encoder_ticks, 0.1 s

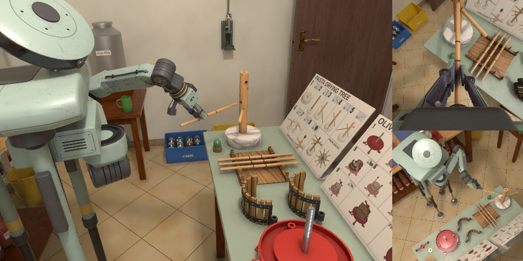R joints -105 107 50 136 -97 -86 -65, 576 183 208, 55 26 -79, 42 -91 0, 11. Torso joints 558. Base. Camera 302 -783 648, 22 86 -45, 96 -28 -5
855,3265,2620,3599,945,1067,1313,11,558,0,0,2048

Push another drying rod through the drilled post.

872,3270,2643,3576,963,1075,1321,0,558,0,0,2048
